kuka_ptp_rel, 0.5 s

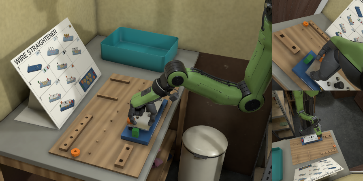R joints 0 7 118 -82 12, 466 -200 74, -1 0 -100, 99 -16 -1, 25, tips 15 17 124, 16 70 124, 7 44 74, -10 40 66. Torso joints 757. Base. Camera 569 703 808, -8 -83 -55, -100 8 2

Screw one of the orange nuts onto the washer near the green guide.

PTP_REL {A1 -0.41, A2 0.17, A3 0.34, A4 -0.16, A5 0.08}
GRIP(36.7)
SET_index({index_x -2.0, index_y 7.9, index_z -1.1})
